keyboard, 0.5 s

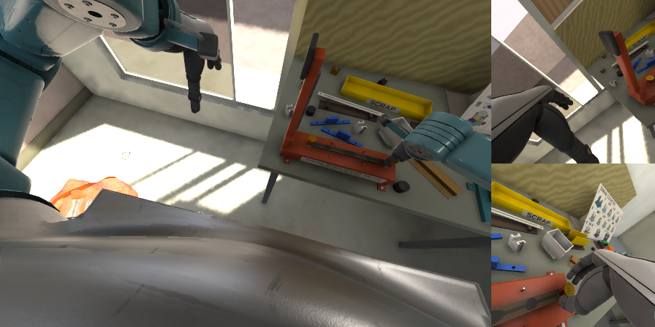R 434 476 243, -1 100 1, 93 0 38, 32, tips 15 23 124, 24 70 125, 6 70 125. L -77 254 293, 0 100 0, -24 0 -97, 96, tips 15 12 123, 21 -106 124, 4 -106 125. Base. Camera 1361, 0 90 43, 100 0 0

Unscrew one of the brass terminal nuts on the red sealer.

R> a1 s1 e8 x2 thumb 0 3 0 index 0 -3 0 middle 0 -2 0
